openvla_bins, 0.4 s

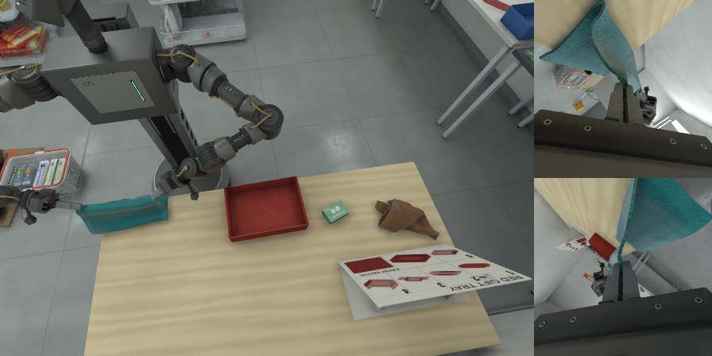R -696 105 931, 89 22 41, -37 -18 91, 3. L -420 66 950, -81 48 34, -24 25 -94, 3. Base. Camera 995, -2 -45 -89

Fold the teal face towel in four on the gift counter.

129 131 121 141 128 138 9 128 131 121 144 119 121 9 128 128 128
